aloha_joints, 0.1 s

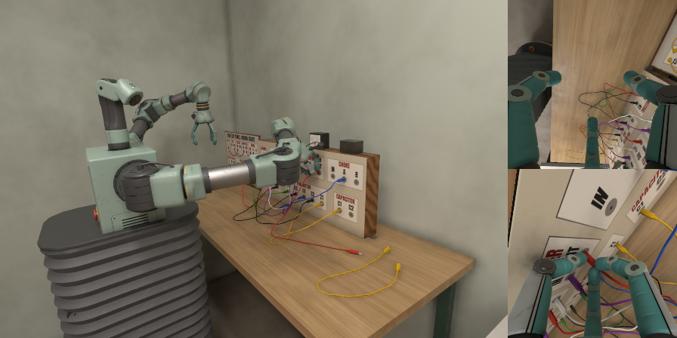R joints 92 24 -76 83 88 -101 -92, 699 -125 1036, 63 -1 -78, -78 1 -63, 11, tips 0 -17 147, 8 8 143, -9 8 143. L joints 137 52 -110 95 -113 132 35, 444 343 1151, 5 4 -100, 74 67 7, 94, tips 0 55 146, 48 -28 147, -48 -27 147. Torso joints 305. Base. Camera -69 -943 1330, 50 83 -24, 85 -52 -6
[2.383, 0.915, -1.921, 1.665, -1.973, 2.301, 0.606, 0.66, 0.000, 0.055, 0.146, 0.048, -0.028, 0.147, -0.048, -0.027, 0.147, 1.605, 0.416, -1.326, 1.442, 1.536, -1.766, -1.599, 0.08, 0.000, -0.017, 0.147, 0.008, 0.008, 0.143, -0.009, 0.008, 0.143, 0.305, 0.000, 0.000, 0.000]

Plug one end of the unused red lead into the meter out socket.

[2.380, 0.912, -1.921, 1.659, -1.973, 2.299, 0.604, 0.66, 0.000, 0.054, 0.146, 0.048, -0.027, 0.146, -0.048, -0.027, 0.147, 1.599, 0.414, -1.325, 1.432, 1.517, -1.754, -1.607, 0.00, 0.000, -0.018, 0.147, -0.003, 0.000, 0.137, 0.000, 0.001, 0.138, 0.305, 0.000, 0.000, 0.000]
